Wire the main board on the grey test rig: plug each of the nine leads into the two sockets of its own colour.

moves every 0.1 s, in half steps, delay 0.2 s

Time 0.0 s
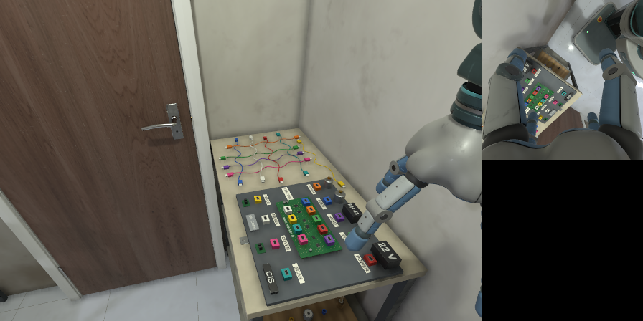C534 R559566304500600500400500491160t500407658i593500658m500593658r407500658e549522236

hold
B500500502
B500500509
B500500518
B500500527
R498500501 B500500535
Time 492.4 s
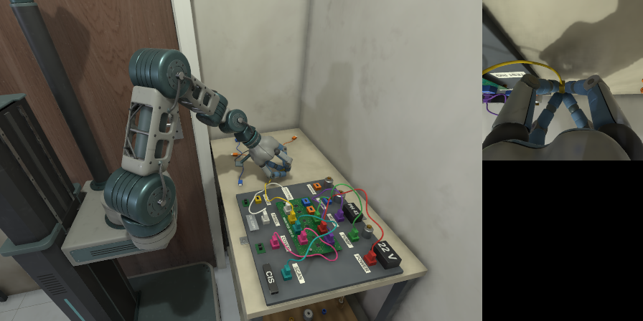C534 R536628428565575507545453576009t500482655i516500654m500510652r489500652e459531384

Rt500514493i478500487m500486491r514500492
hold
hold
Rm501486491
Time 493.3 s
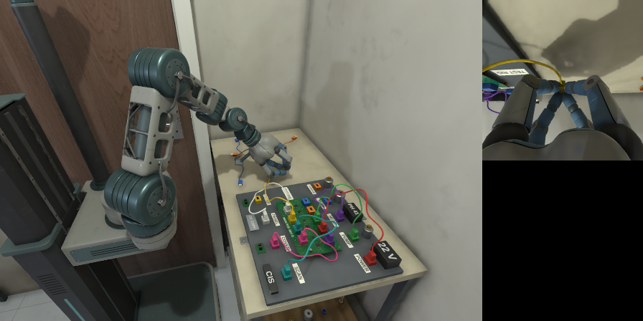C534 R536627428565575507545453576008t500482655i515500654m500510652r490500652e459531384

R487454488463468527500t500515492i477499485m500483488r518500488
R479458486454456525500t500517490i474499482m500480486r521500485
R475462485452448524500t500519489i471499479m500477483r524500482
R474464482451446526500t500520487i469499477m500476481r525500480
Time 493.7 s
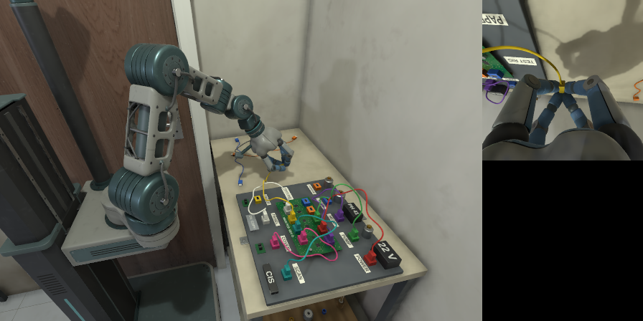C534 R532619425551586500533481593008t500482655i515500654m500509652r490500652e460528380

R470468479453446528500t500520488i469499478r525500481
R466476480455446529500
R462486481456446531500
R457494482456446533500
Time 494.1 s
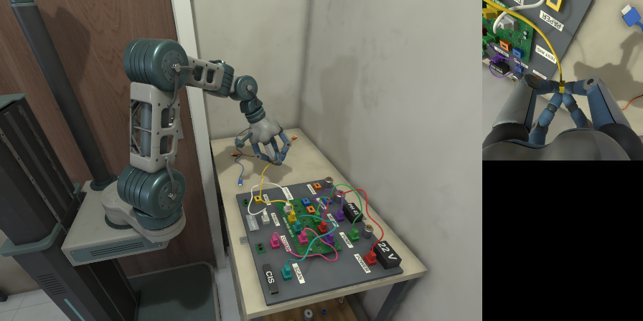C534 R527613422538592489499512599007t500483654i514500654m500509652r490500652e460526380

R455498481457446536500
R454500479461448537500
R453502477462448539500
R455506475466450540500
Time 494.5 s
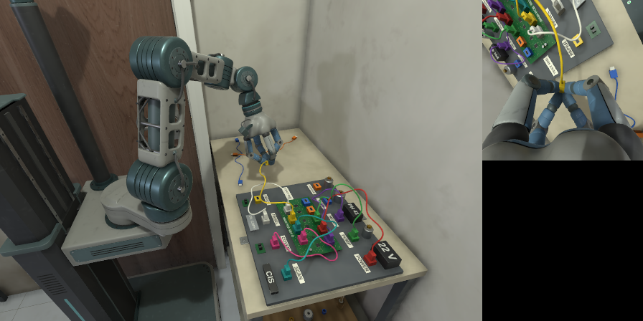C534 R518612417524593473457536583007t500483654i514500654m500509652r490500652e462526386

R464532471471458536500
R476558466480470528500
R488564468487484517500e514518510
R494554476493490511500e511518505
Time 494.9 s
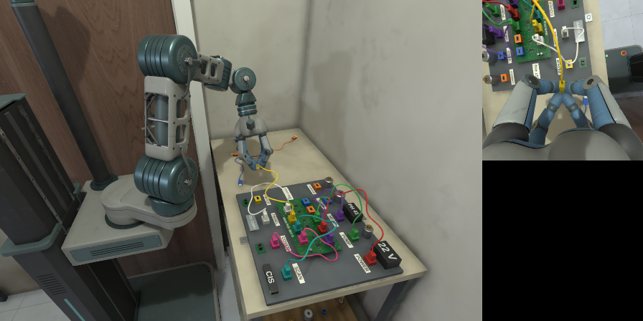C534 R509618410511589457422535552007t500483654i514500654m500509652r490500652e464527392

R495532486
Ri469499477
Rt500518490i472499480m500479484r522500484
R500500500t500512494i479499487m500486491r515500490
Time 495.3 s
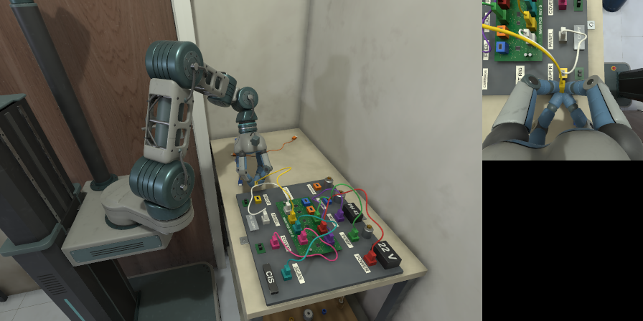C534 R508626407509588454418533548007t500483654i514500654m500509652r490500652e466530393

Ri479499487
Ri479499487
Ri479499486
Ri479499486
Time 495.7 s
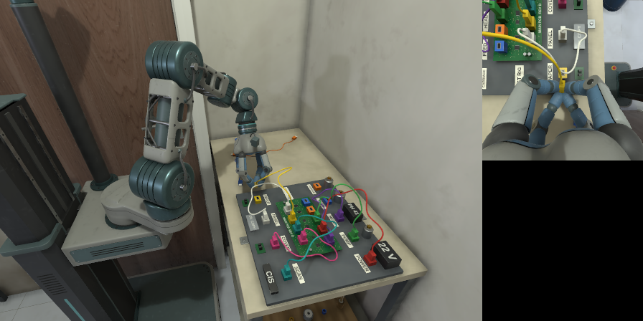C534 R508626407509589454418533548008t500482655i515500654m500509652r490500652e466530393

Ri479499486
R501502488498498499500i479499486
R505504468499492498500i479499486
R506506456499490496500i479499486
R503508457499490496500i479499486
R502508469497492497500i479499486
R500508484i478499486
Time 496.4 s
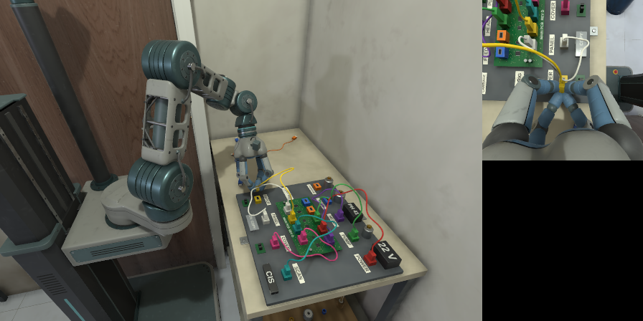C534 R509627399514588454417535543008t500482655i515500654m500509652r490500652e464528388

R500506492t500514493i479500487m500485490r516500490
R501506496
R501506498
R500508500
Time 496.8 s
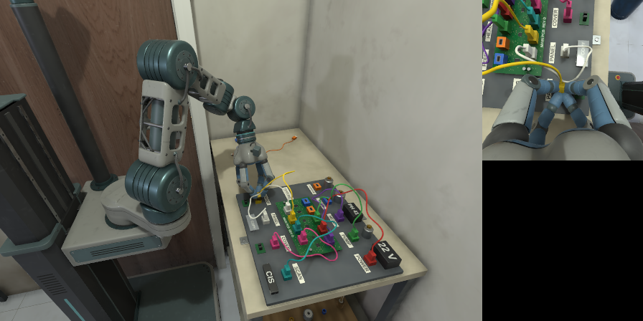C534 R509629396515587453416536540008t500482655i515500654m500509652r490500652e464528387

R500508500
R500508500
R500510500t500517491i475500484m500481487r519500487
R500510500500498500500t500519489i472500481m500478485r522500485
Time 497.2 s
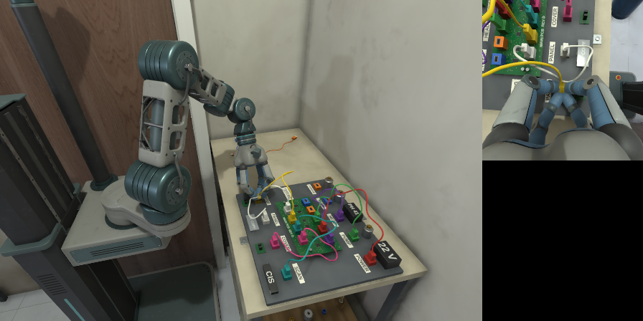C534 R509630396515587453416536541008t500482655i515500654m500509652r490500652e464529388

Rt500522487i469500477m500475481r525500481
Rm500476482r525500482
R499508502t500521487
Rt500520488i470500479m500477483r524500483
R499510502t500519489i472500481m500478485r522500485
R499512502t500518490i473500482m500480486r521500486
R498510506r520500487
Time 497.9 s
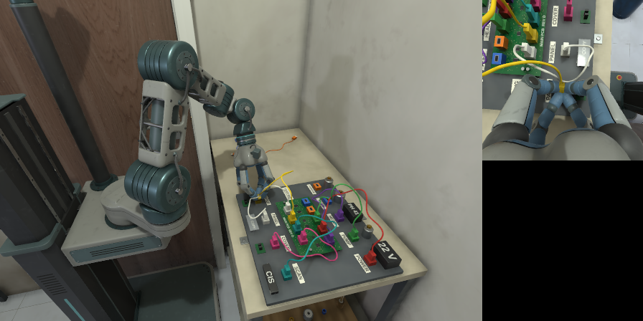C534 R510630396516587454416537541007t500483655i514500654m500509651r491500651e464529388

R499510512t500517490i474500483m500481487r519500487
R498510516
R497508520t500517491i475500484m500482488r519500488
R496510524
R497510526
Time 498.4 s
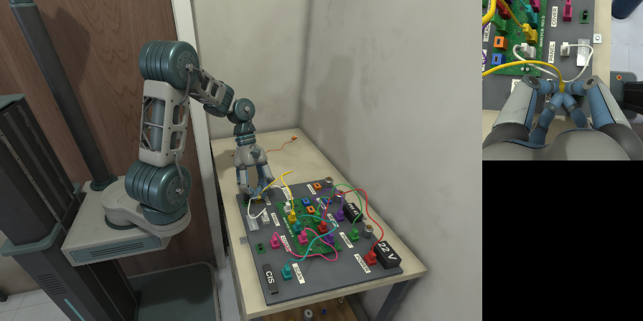C534 R509630397515587453417537541007t500482655i514500654m500509651r491500651e464529389

hold
R501506504
hold
R501504496
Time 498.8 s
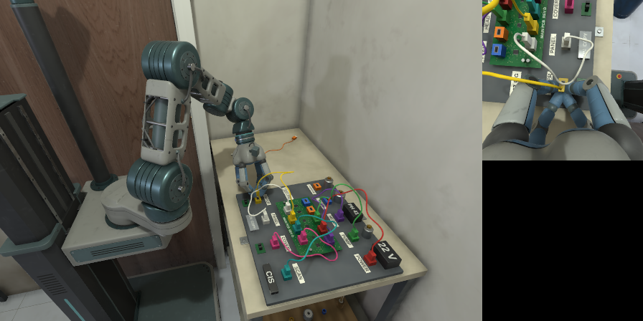C534 R509631400516587453416537540007t500482655i513500654m500509651r491500652e464529391

hold
hold
hold
hold
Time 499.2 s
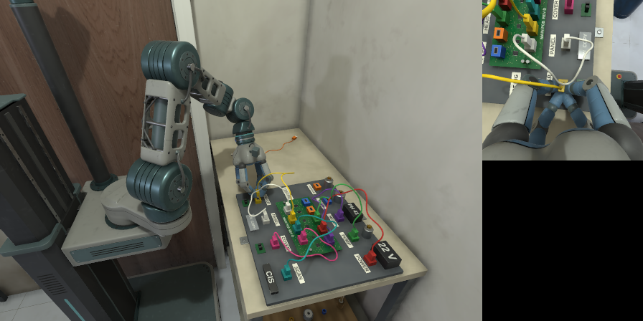C534 R509631400516587453416537540008t500482655i513500654m500509651r491500652e464529390

hold
hold
hold
hold
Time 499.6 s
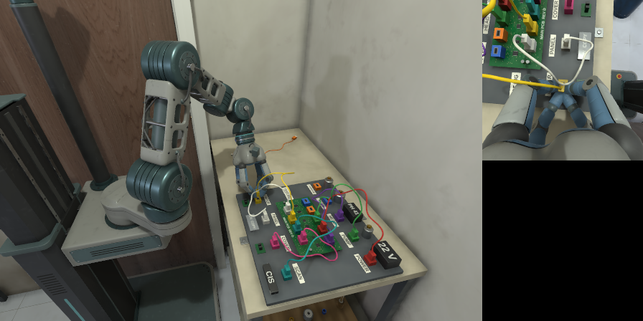C534 R509631400516587453416537540008t500482655i513500654m500509652r491500652e464529390

hold
hold
hold
R499502502
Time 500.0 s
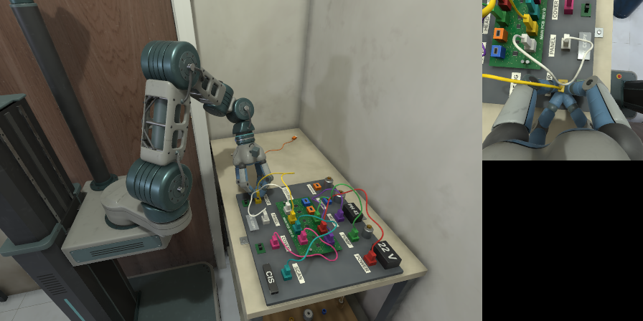C534 R509631400516587453416537540008t500482655i513500654m500509652r491500652e464529390

hold
hold
hold
hold
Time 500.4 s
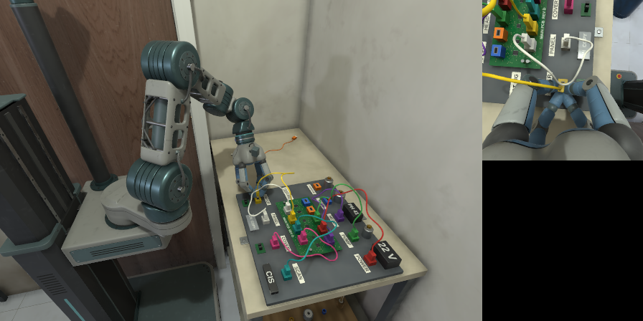C534 R509630400516587453416537540008t500482655i512500653m500509652r491500652e464529390

hold
hold
R502504499
hold
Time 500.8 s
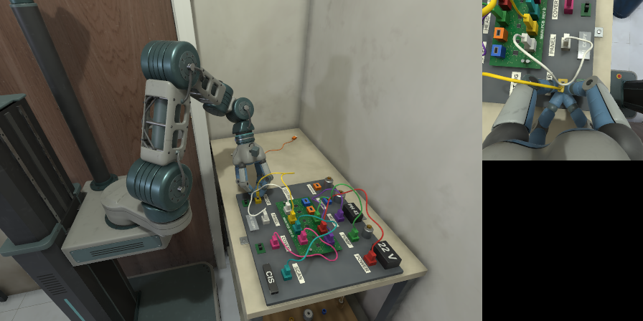C534 R509630400516587453416537540008t500482655i512500653m500509652r491500652e464529390

R501504498
hold
hold
hold
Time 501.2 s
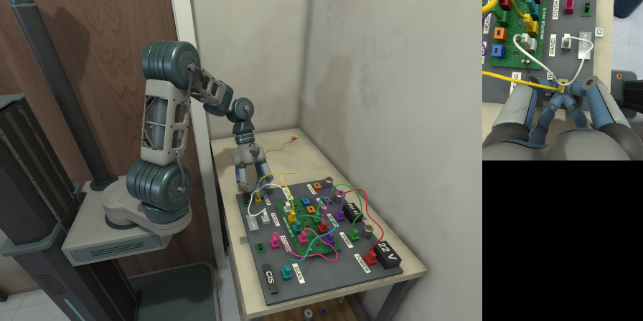C534 R509631400516587453416537540008t500482656i512500653m500509652r491500652e464529390

hold
hold
hold
hold
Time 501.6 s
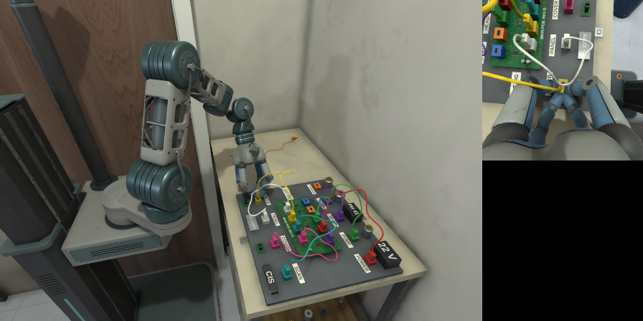C534 R509630400516587453416537540008t500481656i512500653m500509652r491500652e464529390

hold
hold
hold
hold
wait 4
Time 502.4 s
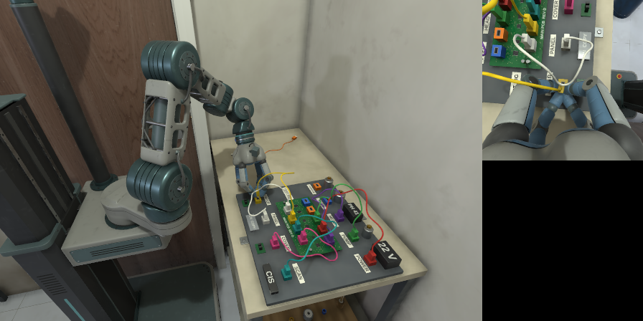C534 R509631400516587453416537540008t500481656i512500653m500509652r491500652e464529390

hold
hold
hold
hold
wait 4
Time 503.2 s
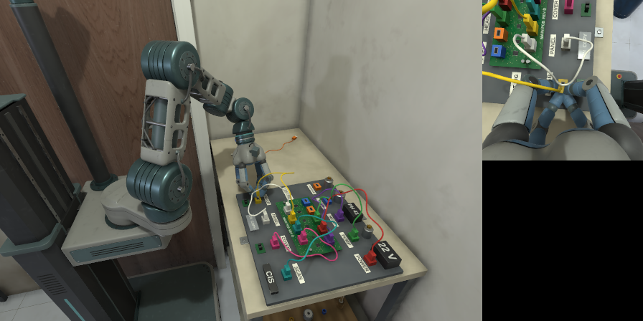C534 R509631400516587453416537540009t500481656i512500653m500509652r491500652e464529390

hold
hold
hold
hold
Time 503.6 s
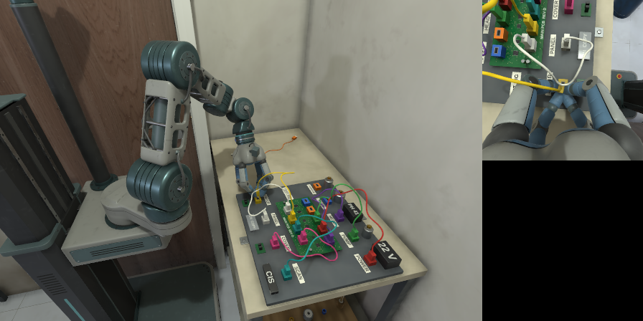C534 R509631400516587453416537540009t500481656i512500653m500509652r491500652e464529390

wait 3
R501496498512492503500
R499490496523484506500t500522487i473500481m500476483r524500483
R498490493529482508500t500523486i472500480m500475482r525500482
R497492495527482507500t500524486m500475481r525500481
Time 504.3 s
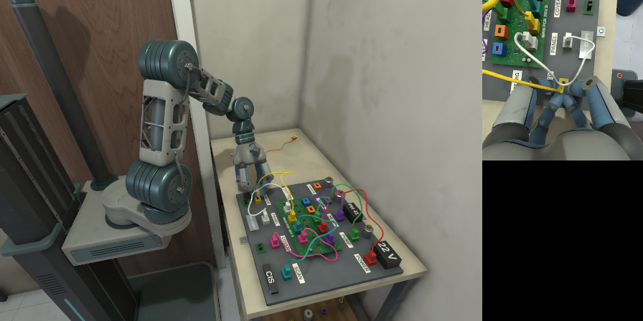C534 R509630400516591461413532538009t500481656i511500653m500509652r491500652e462527384

R500494500517488505500t500522488i475500483m500477484r522500484
Rt500517491i482500489m500484490r515500490
hold
hold
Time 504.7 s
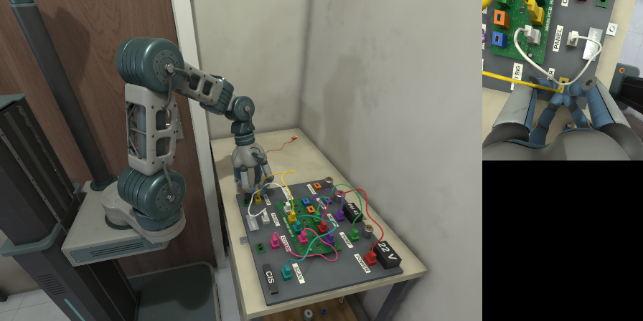C534 R509629400515595474409524534009t500481656i511500653m500509652r491500652e459525375

Ri481500488
hold
hold
hold
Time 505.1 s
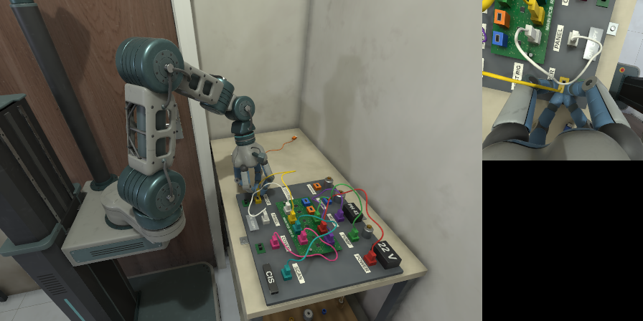C534 R509629400515595474409524534010t500481656i511500653m500510652r491500652e459525375

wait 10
Rt500515493i485500491m500487492r512500492
Rt500517491i481500488m500483489r516500489
hold
hold
Rt500515492i485500491m500487492r512500492
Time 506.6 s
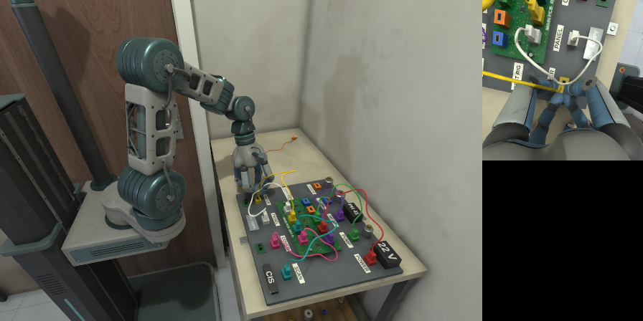C534 R509629400515595474409524534010t500481656i511500653m500510652r491500652e459525375

Rt500516492i483500490m500485491r514500491
Rt500514493i486500492m500488493r511500493
Rt500516492i483500490m500485491r515500491
Rt500518491i481500488m500483489r516500490
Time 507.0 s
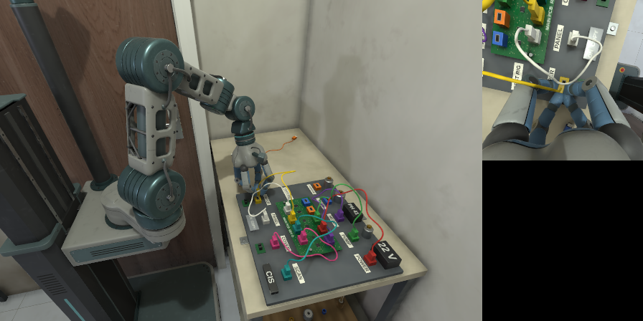C534 R509629400515595474409524534010t500481656i512500653m500510653r491500652e459525375

Rt500515492i484500491m500486492r513500492
Rt500512494i488500493m500490494r509500494
Rt500513494
Rt500515492i484500490m500486491r513500491
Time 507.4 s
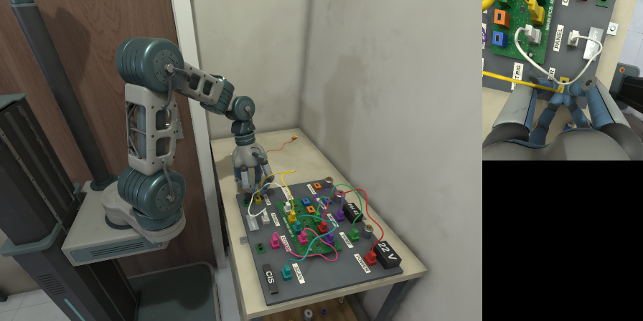C534 R509629400515595474409524534010t500481656i512500654m500510653r491500652e459525375

Rt500518491i480500488m500482489r517500489
Rt500518490i480500487
hold
Rt500515493i485500491m500486492r513500493
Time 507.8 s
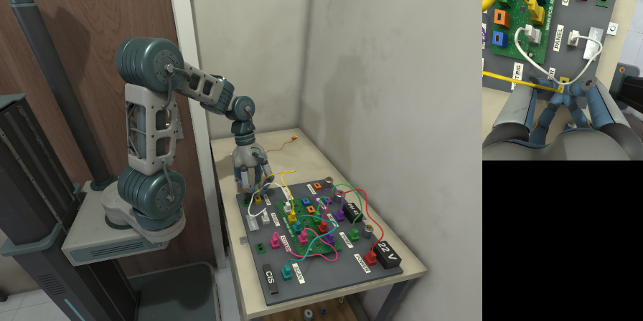C534 R509629400515595474409524534010t500481656i511500653m500510653r491500652e459525375

Rt500517491i483500489m500484490r515500490
Rt500518491i481500488m500482489r517500489
Rt500518490m500482488
hold
hold
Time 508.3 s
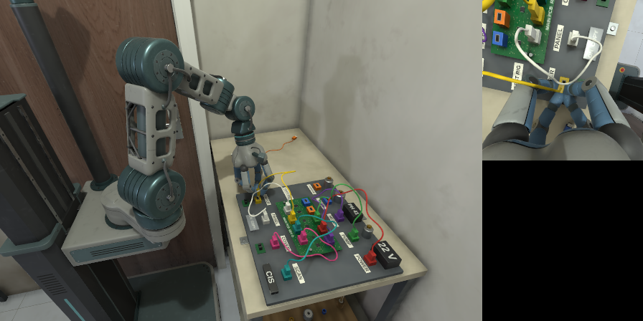C534 R509629400515595474409524534010t500481656i511500653m500510653r492500652e459525375

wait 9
Rt500516492i484500490m500486491r513500491
Rt500518491i481500488m500482489r516500489
Rt500518490m500482488
hold
hold
hold
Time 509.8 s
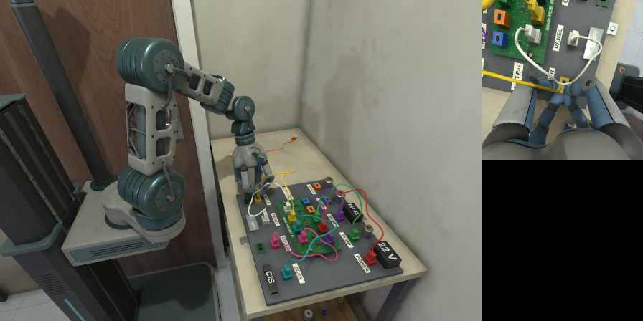C534 R509629400515595474409524534010t500481656i511500653m500510653r492500652e459525375

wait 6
Rt500517492i483500490m500484490r514500491
Rt500517491i482500489r515500490
Rt500518490i480500487m500482488r516500489
hold
hold
Rt500517492i483500490m500484490r514500491
Rt500513494i488500494m500489494r509500495
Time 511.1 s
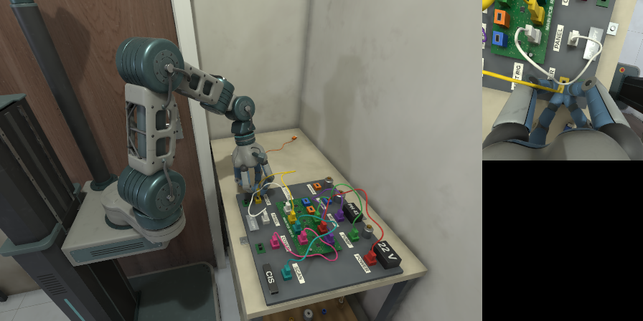C534 R509629400515595474409524534010t500481656i511500653m500510653r492500652e459525375

hold
Rt500515492i485500491m500487492r512500493
Rt500518491i481500488m500483489r516500490
Rt500513494i488500493m500489494r509500495
Ri489500494m500490494r508500495
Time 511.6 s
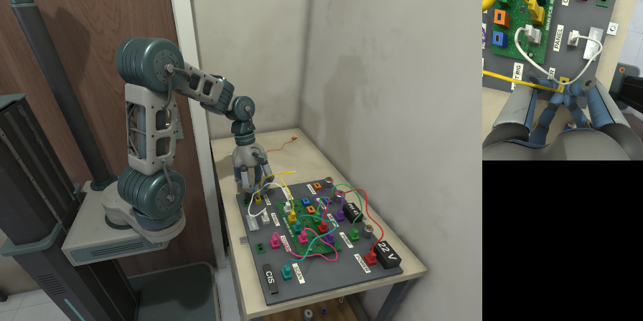C534 R509629400515595474409524534011t500481657i511500654m500510653r492500653e459525375

hold
hold
hold
hold
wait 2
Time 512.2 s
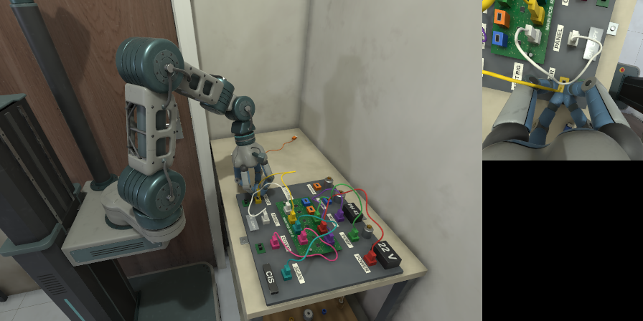C534 R509629400515595474409524534011t500480657i511500654m500511654r491500653e459525375

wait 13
R500490523504504501500
R502480546508508502500
R506470568514514502500
R512468576520518501500
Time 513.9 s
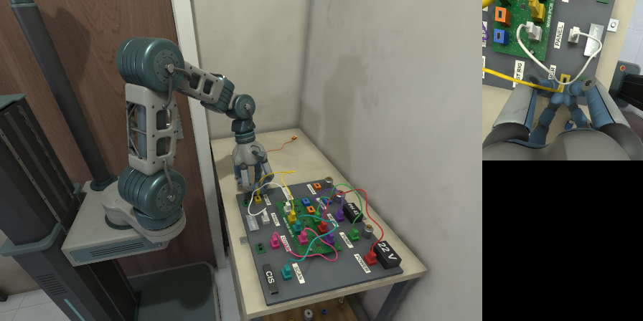C534 R509626406513596477410522538011t500480657i511500654m500511654r491500653e459525376

R527472566532526496500
R543480547541532493500t500515492i485500491m500486491r512500492
R551484533546536490500t500518491i481500488m500482489r516500490
R553486527548538492500t500521489i478500485m500479486r519500487
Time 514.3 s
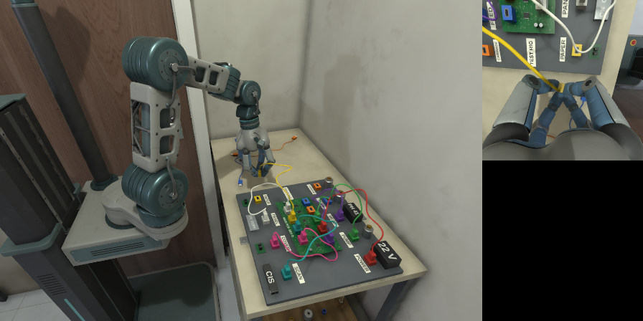C534 R514621419513599495418514556011t500480657i511500654m500511654r491500653e460525375

R553490527549538495500t500523487i475500482m500476483r522500484
R554498523551536497500t500525485i472500479m500473480r525500481
R557514520551534502500t500526484i471500477m500471478r526500479e525518476
R560530515551532504500i471500478
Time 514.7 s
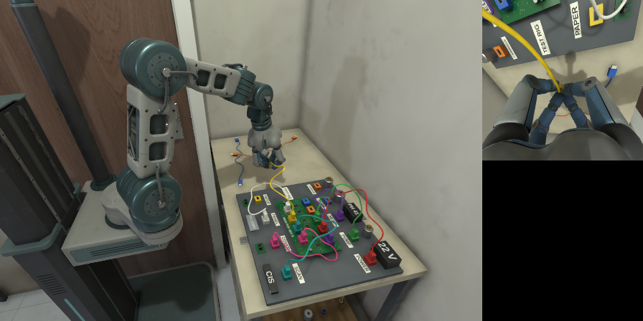C534 R526619426519594527439490579010t500481657i511500654m500510653r493500652e462526369

R558540510546528505500r525500480
R550542508540524505500
R534542505528516504500
R521538500518510503500
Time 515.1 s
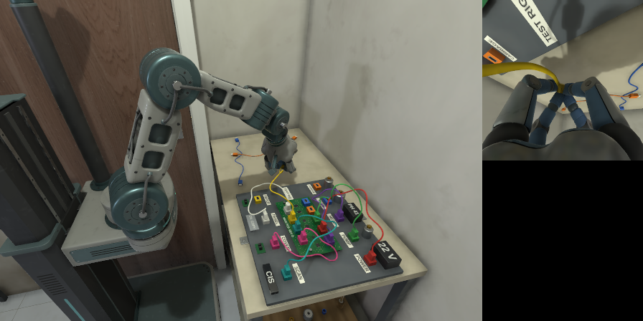C534 R537627430523584550456463582010t500481657i510500653m500510653r493500652e471531367

R511532499
R504526499t500521488i477500484m500478484r519500486
R500516500t500518490i481500487m500481487r516500489
hold
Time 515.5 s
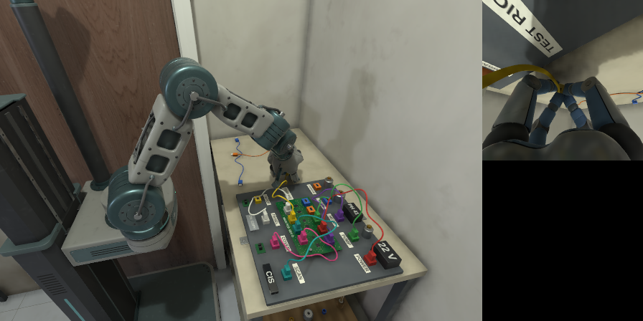C534 R539633430523581554459458581010t500481657i511500653m500510653r493500652e477535367

Rr516500489
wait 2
Rt500516492i483500490m500484490r514500491
Rt500507497i493500496m500493496r506500496
Rt500499500i501500500m500501500r499500500
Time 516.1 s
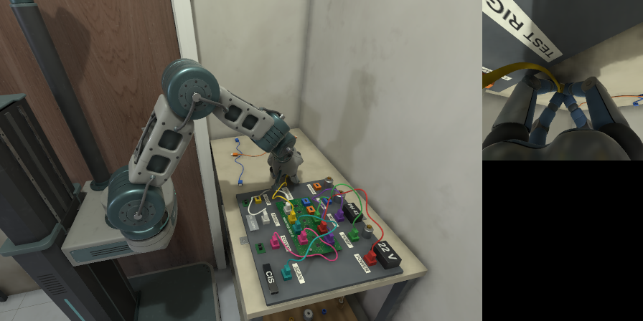C534 R539634430523581554459458581010t500481657i511500654m500510653r493500652e477535367

Rt500497500i503500500m500503500r497500500
Rt500495500i504500500m500504500r496500500
Rt500492500i510500501m500509501r489500502
Rt500490501i513500502m500511502r487500503
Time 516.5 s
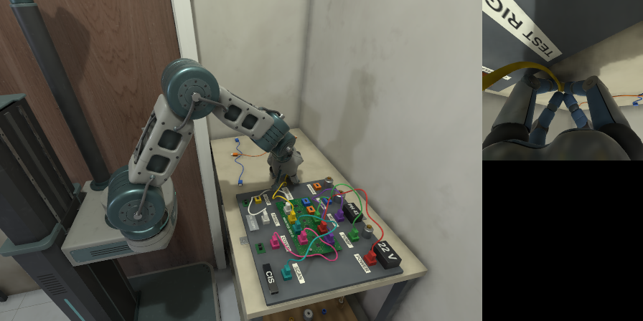C534 R539633430523581554458458581016t500479656i515500655m500514654r489500653e477535367

Rt500490502i513500503m500510503r487500504
R501502498t500490503i506500502m500507503
R501488498493500502500t500490503i504500502m500504502r495500502
R501470498486500506500t500495502i501500501m500501500r499500500
